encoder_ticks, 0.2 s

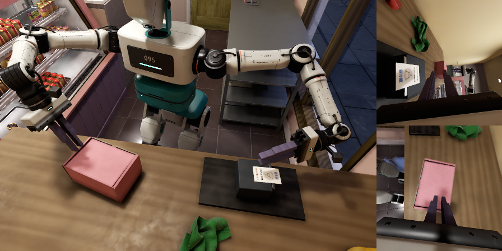R joints 108 29 -96 78 -61 79 -45, 535 -70 173, 2 38 -93, 100 4 4, 12. L joints 65 114 -93 82 5 82 -25, 326 510 164, 61 -76 -21, 11 -18 98, 24. Torso joints 285. Base. Camera 811 452 767, -63 -27 -73, -40 91 1
3281,2383,952,2932,1352,2944,1533,12,2783,3343,993,2983,2106,2980,1768,24,285,0,0,2048

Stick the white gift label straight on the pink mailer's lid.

3281,2383,952,2931,1352,2945,1533,12,2811,3345,917,2881,2151,3054,1741,24,285,0,0,2048
